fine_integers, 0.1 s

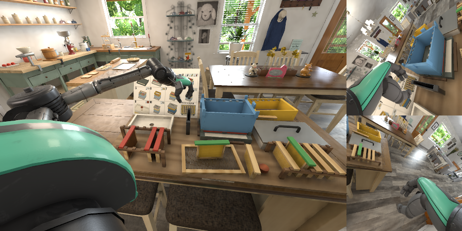R 382 -405 1271, -1 0 -100, 100 0 -1, 28, tips 15 26 124, 24 68 126, 6 68 125, -10 40 66, -21 39 60. L 530 443 1127, 25 16 -95, -96 19 -22, 32, tips 15 -24 124, 23 -70 125, 6 -70 126, -10 -40 66, -21 -39 60. Base. Head 45 32. Camera 81 63 1419, 58 59 -55, 70 -71 -3
38150,-40476,127084,-22201,-22138,46,2781,1507,2557,12410,2366,6827,12550,607,6848,12518,-976,3992,6587,-2106,3867,5988,52970,44265,112668,-18291,21744,-583,3164,1512,-2361,12406,2350,-7020,12517,620,-7029,12553,-982,-4019,6640,-2124,-3878,6008,0,0,0,7768,5583

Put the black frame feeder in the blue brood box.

38150,-40478,127080,-22200,-22137,49,2825,1436,2503,12410,2364,6744,12544,604,6766,12516,-979,3994,6538,-2078,3859,5992,53341,43970,111333,-16586,23334,-310,3165,1516,-2343,12408,2349,-7028,12516,613,-6999,12478,-984,-4021,6639,-2100,-3880,6023,-12,-7,3,7759,5582
